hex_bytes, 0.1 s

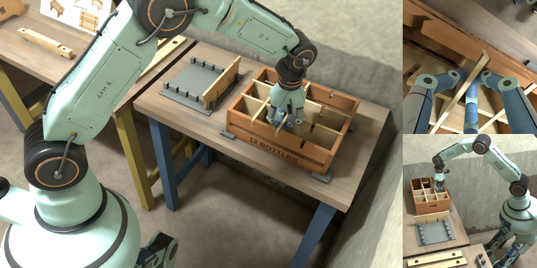R 212 723 657, 3 100 1, -83 2 55, 7, tips 0 -15 147, 7 7 146, -7 7 145. Base. Camera 822, -2 76 65, 100 3 0

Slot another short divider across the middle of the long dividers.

800800800800800800EAB800800800800800800800800800800800800
